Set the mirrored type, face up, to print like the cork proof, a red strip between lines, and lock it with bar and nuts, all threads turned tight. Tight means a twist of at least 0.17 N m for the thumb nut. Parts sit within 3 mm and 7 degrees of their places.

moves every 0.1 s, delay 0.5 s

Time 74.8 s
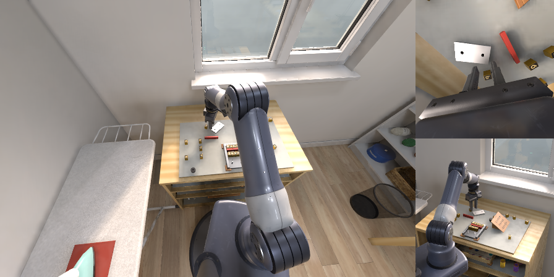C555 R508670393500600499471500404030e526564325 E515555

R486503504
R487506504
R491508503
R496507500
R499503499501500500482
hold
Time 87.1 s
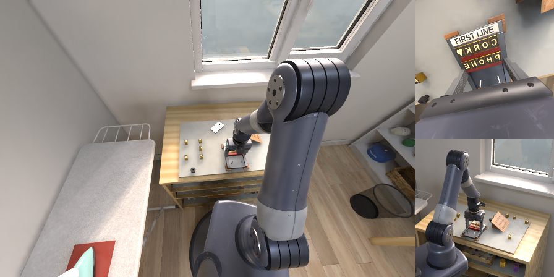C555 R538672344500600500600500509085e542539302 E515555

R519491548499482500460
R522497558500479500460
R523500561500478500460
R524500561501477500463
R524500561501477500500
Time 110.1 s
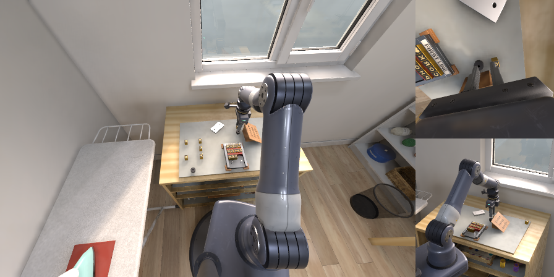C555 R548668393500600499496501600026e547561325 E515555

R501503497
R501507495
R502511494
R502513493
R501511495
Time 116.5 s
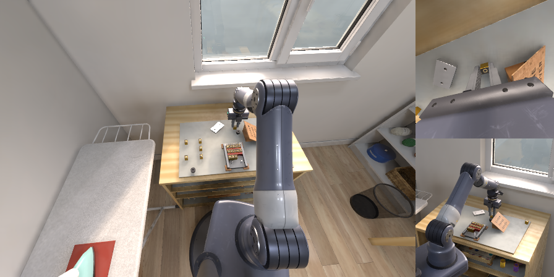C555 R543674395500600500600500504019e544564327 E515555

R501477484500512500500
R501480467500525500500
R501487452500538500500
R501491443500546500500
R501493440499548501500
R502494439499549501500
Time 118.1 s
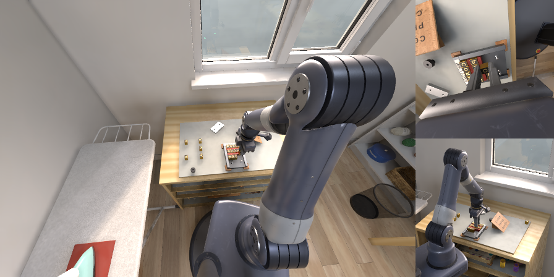C555 R544663342500600500511500401019e545534294 E515555

hold
R500500500
hold
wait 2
R500505500
R500512500
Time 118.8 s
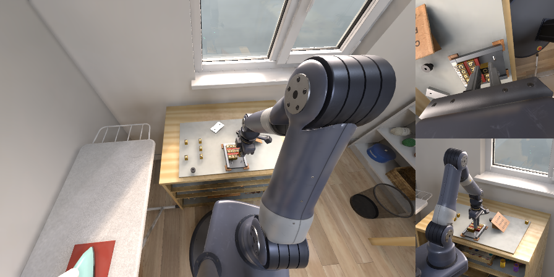C555 R544663341500600500509500400019e545534294 E515555

R499514499
R499512499
R499509500
R499506500
R499504500
R499502499500500500510
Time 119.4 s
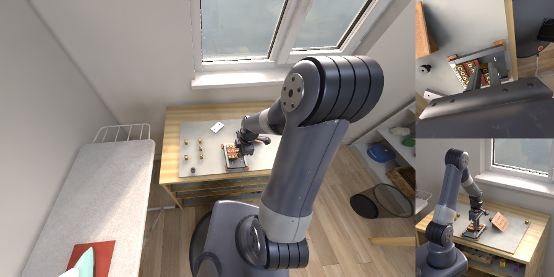C555 R544667342500600500509500400019e545536297 E515555

R500501500500500500504
hold
R500501500
hold
hold
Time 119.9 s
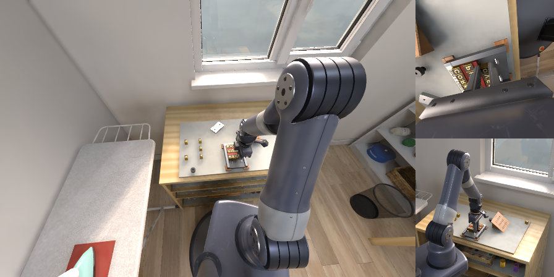C555 R543671342500600500509500400019e544538301 E515555

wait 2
R500496499
R500490499
R502479501500499500500
R506471505500497500500
R518472517500490500500
R531478531500482501507
R539492540500477501500
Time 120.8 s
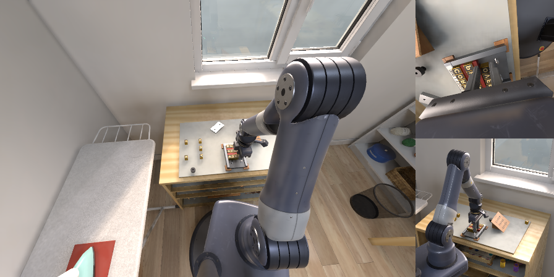C555 R543670342500600500509500400023e544537299 E515555

R543503544500474500500
R544508545500473499500
R544509545500474499500
R543509545501474500500
R544508545501473500500
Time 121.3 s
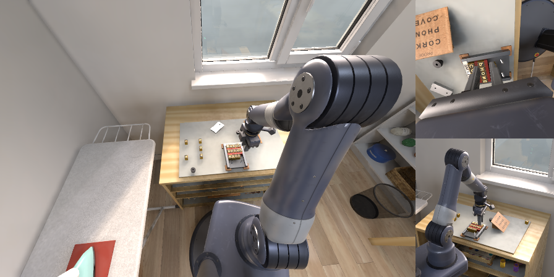C555 R552657352500600500528500404030e550536297 E515555

R544508544501473500500
R543508544501474500500
R542508544501474499500
R541508543501475499500
R534507535501480500500
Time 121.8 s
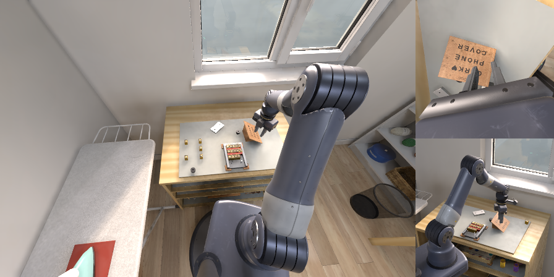C555 R576662376499600500570500429030e562551314 E515555

R525505525501485500500
R517502517501489499500
R510502511500493499500
R504501505
hold
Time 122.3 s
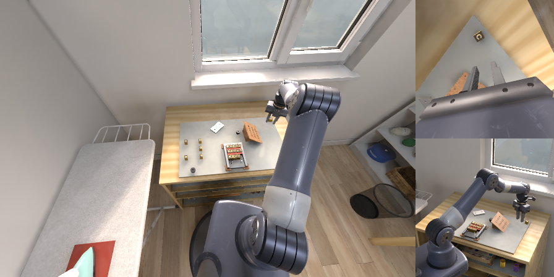C555 R599667400500600499595500469030e574575328 E515555

R500499499501500500500
hold
hold
R498502502
R495505505
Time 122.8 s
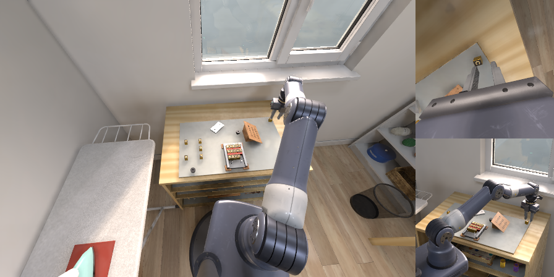C555 R605669406500600499599500483030e576584331 E515555

R492510508
R492513509500499500500
R495511505
R498505501500500500482
hold
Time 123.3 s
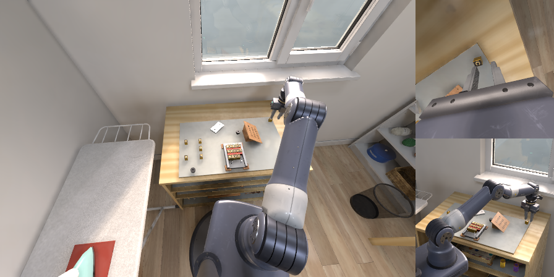C555 R605669407500600500599500483030e576585332 E515555

hold
hold
hold
R501494499500500500491
R500488498
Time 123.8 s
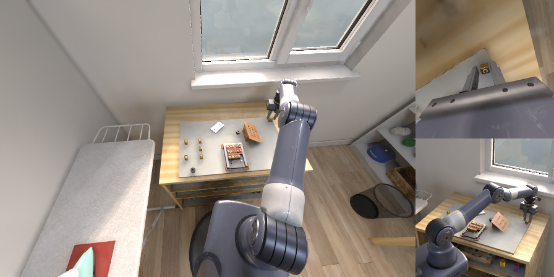C555 R602674410500600499599500484024e575591334 E515555

R494480492501504500500
R487476483500509500500
R477477471500516500500
R469484460500521500500
R463486452500525500500
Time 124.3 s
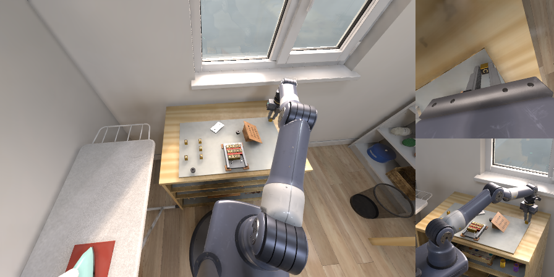C555 R602672410500600499599500484019e575589334 E515555

R461488448499528500500
R459488446499529501500
R459488446499529501500
R459488446499529500500
R459489445499529500500
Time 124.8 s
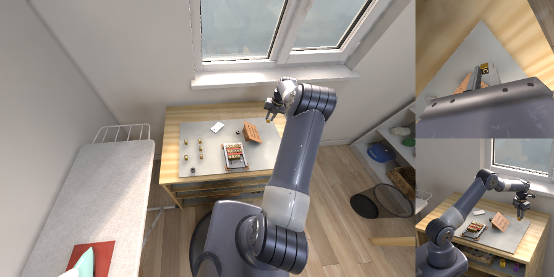C555 R589662394501600501589500453019e567562322 E515555

R459489445499529501500
R459489446499528501500
R463500451499526500500
R468516458499523500500
R479524473500515501500
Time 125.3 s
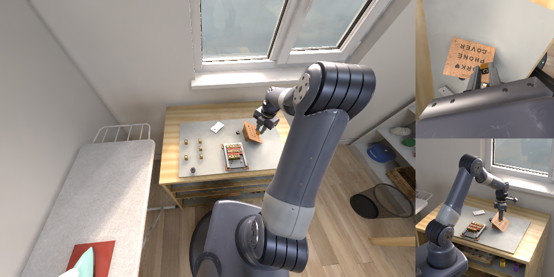C555 R567656365501600500551500414019e555540303 E515555

R491523488500506501500
R499515496
R500506499
hold
hold
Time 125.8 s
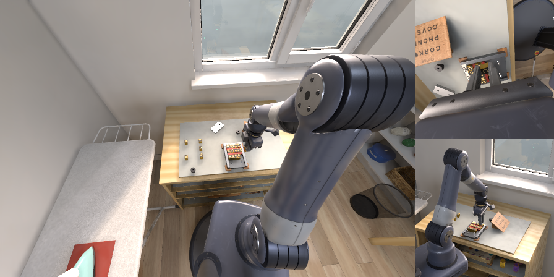C555 R549659343501600500511500401019e547533291 E515555

R501504500
R501509500500501500500
R499510499
R497508499
R497508499
R499509500
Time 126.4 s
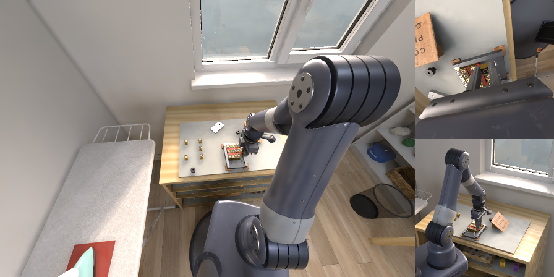C555 R548663342500600500510500400019e547535295 E515555

R500507500
R500505500
R500503500
hold
hold
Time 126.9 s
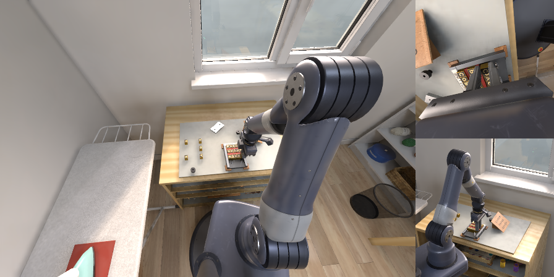C555 R547669342500600500509500400019e546537299 E515555

R500501500500500500510
R500501500500500500504
hold
hold
hold
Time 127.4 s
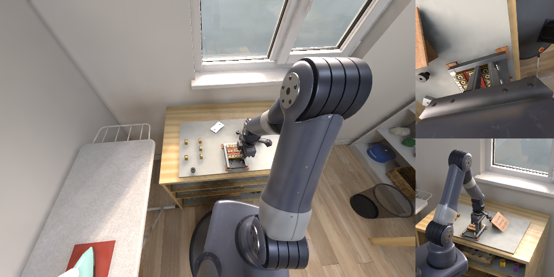C555 R547671342500600500509500400019e547538301 E515555

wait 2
R500496499
R499491498
R499486494
R498485489
R496493481
R495504477
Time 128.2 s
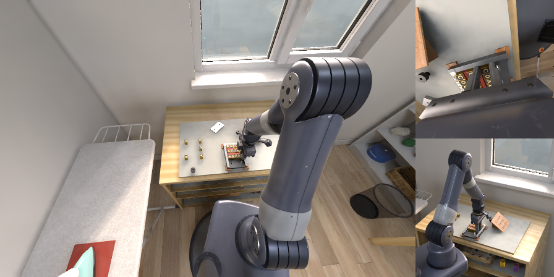C555 R547671342500600500509500400023e547538300 E515555

R497511483
R499513493
R500511497
R500508499
R500505504
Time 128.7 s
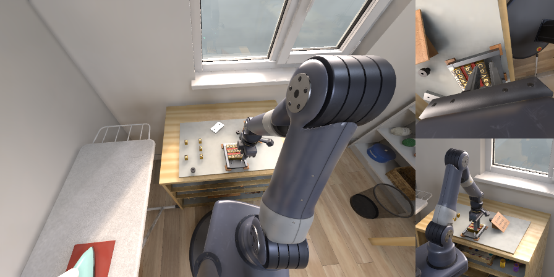C555 R546666336500600500509500400023e546534294 E515555

R500503507
R500501505
hold
R500499497
R499499493
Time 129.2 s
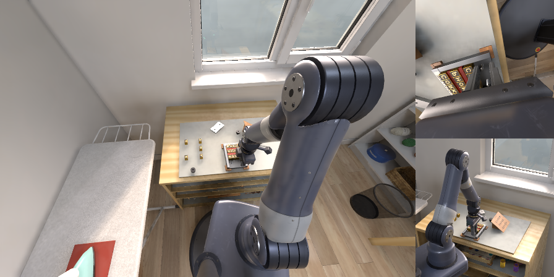C555 R545672333500600500509500400023e545536298 E515555

R489499493
R480499496
R485500502
R495500506
R500500505
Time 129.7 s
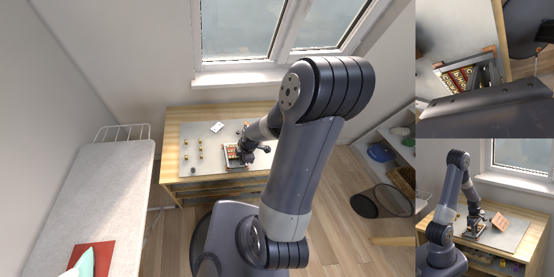C555 R545672334500600500509500400023e545536298 E515555

hold
R501500497
R499500493
R489499493
R481499496
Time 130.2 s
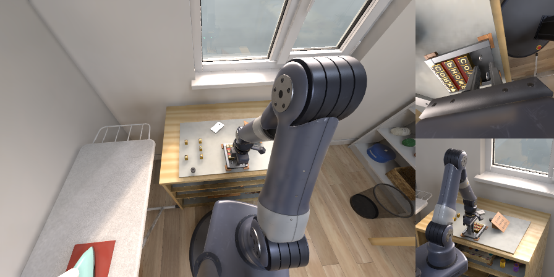C555 R539672334500600499509499400022e542537298 E515555

R485500501
R494500506
R499500506
hold
R501498499
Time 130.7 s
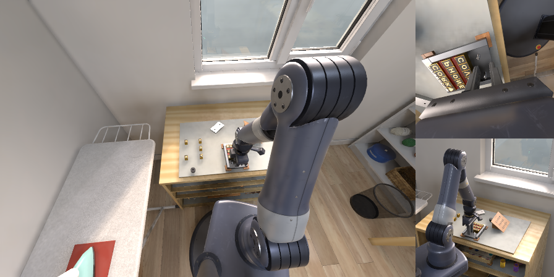C555 R535672332500600500509500400023e539536297 E515555

R501497497
R501497497
hold
hold
hold
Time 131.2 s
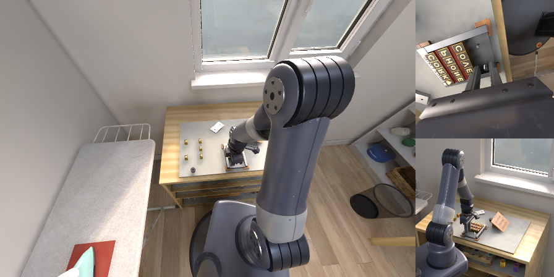C555 R533672334500600499509499400022e538537298 E515555

R501494499
R500489501500498500500
R498488508500490500500
R495492518500479500500
R492496530500465500500
R489498541500454500540
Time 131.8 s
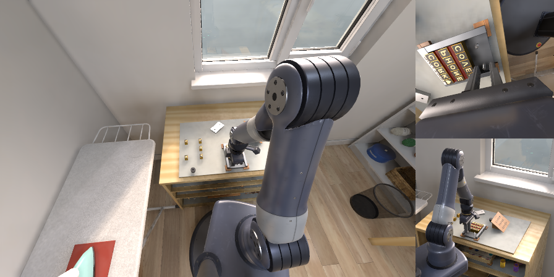C555 R533671333500600500509500400023e539536296 E515555

R487499547500448500540
R486500549500444501540
R486501550500442501540
R486500550501443500540
R486500549501443500539
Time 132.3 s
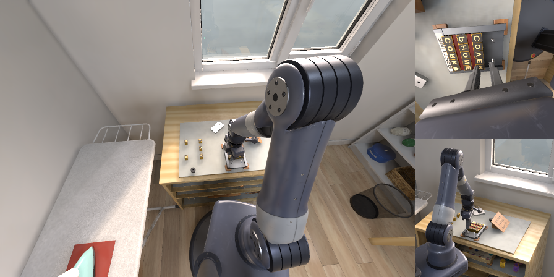C555 R530667343500600500547500412023e537538299 E515555

R486500548500444501500
R487501546500447501500
R488502542501451500500
R492505529501465500500
R495507516501479500500
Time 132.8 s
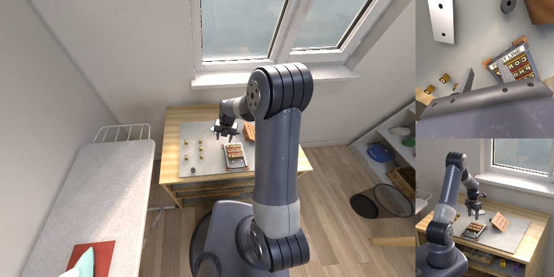C555 R522667371501600500600499497064e533549314 E515555

R498505507501491501500
R500501501
hold
hold
hold
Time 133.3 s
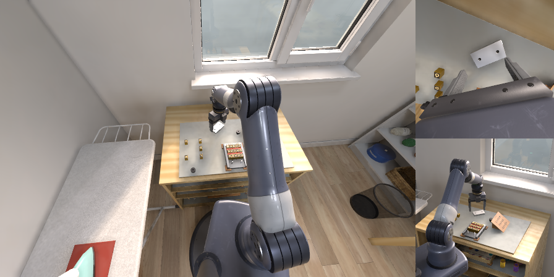C555 R516669391501600499569500572090e530562324 E515555

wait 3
R501498498
hold
R501499499
hold
R501502500
R502506502
